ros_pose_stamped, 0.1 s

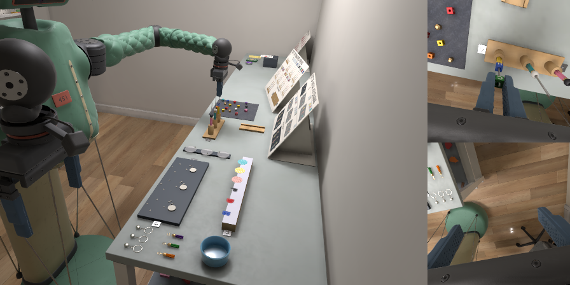R 508 -538 1191, 0 0 -100, 0 -100 0, 110. L 562 518 1020, 0 0 -100, -1 -100 0, 12. Base. Camera 834 -859 1526, -18 86 -48, 97 23 4
right_pose: {position: {x: 0.5077, y: -0.5381, z: 1.1914}, orientation: {x: -1.000, y: 0.000, z: 0.001, w: 0.001}}
right_gripper: {position: 0.1100}
left_pose: {position: {x: 0.5620, y: 0.5178, z: 1.0196}, orientation: {x: 1.000, y: -0.007, z: -0.001, w: 0.000}}
left_gripper: {position: 0.0125}
base: {forward: 0.0000, left: 0.0000, turn_left: 0.000}

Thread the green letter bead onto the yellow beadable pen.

right_pose: {position: {x: 0.5078, y: -0.5380, z: 1.1915}, orientation: {x: -1.000, y: 0.000, z: 0.001, w: 0.001}}
left_pose: {position: {x: 0.5622, y: 0.5173, z: 1.0143}, orientation: {x: 1.000, y: -0.007, z: 0.000, w: 0.000}}
left_gripper: {position: 0.0091}
